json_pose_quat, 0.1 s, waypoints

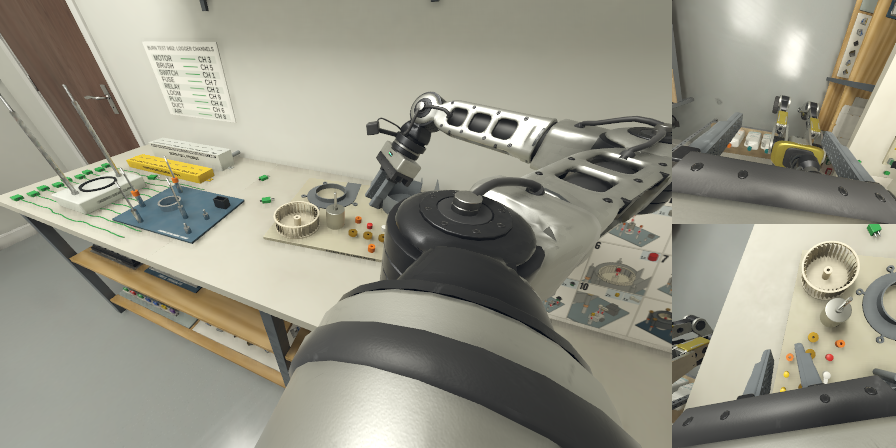R 192 -559 184, 40 25 -88, 53 -85 0, 30. L 299 164 442, 0 0 -100, 0 -100 0, 110. Base. Head -66 38. Camera 75 -79 484, 32 -72 -61, -91 -41 0
{"right": {"position": [0.192, -0.559, 0.184], "rotation": [0.067, -0.933, -0.268, -0.231], "gripper": 0.030}, "left": {"position": [0.299, 0.164, 0.442], "rotation": [0.001, 1.000, 0.000, 0.000], "gripper": 0.110}, "base": [0.000, 0.000, 0.000], "head": [-1.153, 0.662]}

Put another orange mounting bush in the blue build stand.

{"right": {"position": [0.187, -0.560, 0.145], "rotation": [0.067, -0.931, -0.271, -0.234], "gripper": 0.036}, "left": {"position": [0.299, 0.165, 0.442]}, "base": [0.000, 0.000, -0.001], "head": [-1.139, 0.658]}
